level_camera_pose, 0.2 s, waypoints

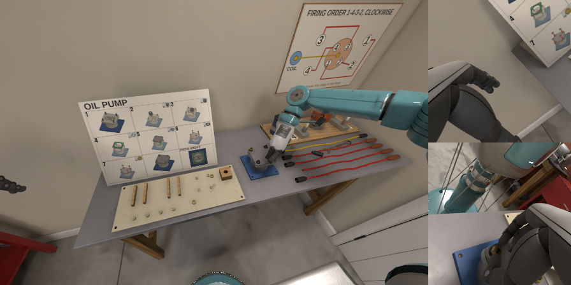R 221 418 340, -1 100 0, -65 -1 -76, 9, tips 18 30 106, 18 64 108, 7 44 74. L -473 330 116, 0 100 0, 25 0 -97, 96, tips 15 12 123, 21 -106 124, 4 -106 125. Base. Head -14 44. Camera 481, 0 70 71, 100 0 0
R555604335499600500435499424009t500500500i500500500m500500500 L382582279500600500525500403096t500500500i500500500m500500500 B500500500 E500500

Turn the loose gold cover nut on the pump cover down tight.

R555605334500600500483500401009i499500500
